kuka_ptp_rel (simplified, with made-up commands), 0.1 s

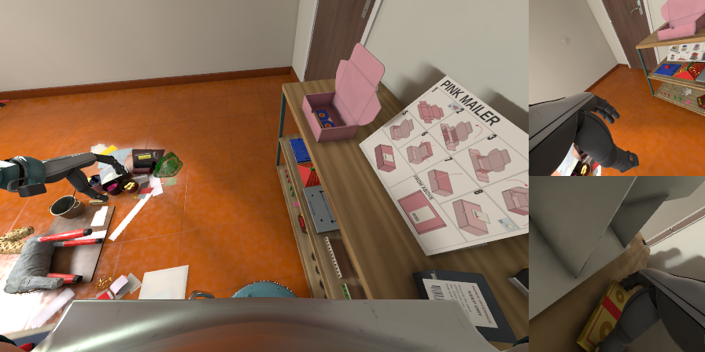R joints 3 55 30 62 77 -62 -66, 394 -688 782, 5 -20 -98, 96 27 0, 96, tips 16 -21 119, 21 110 122, 4 110 124. L joints -23 66 31 119 75 -58 13, 416 411 881, -2 -21 -98, -100 9 0, 68, tips 15 -5 124, 21 -89 125, 4 -89 125. Torso joints 257. Base. Head 0 56. Camera 160 0 1299, 56 0 -83, 0 -100 0

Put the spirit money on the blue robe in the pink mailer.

R: PTP_REL {A1 -4.75, A2 -0.83, A3 5.02, A4 1.76, A5 1.09, A6 -1.29, A7 -1.32}
L: PTP_REL {A1 0.06, A2 0.08, A3 -0.11, A4 -0.03, A5 -0.01, A6 0.05, A7 0.06}
L: GRIP(68.5)
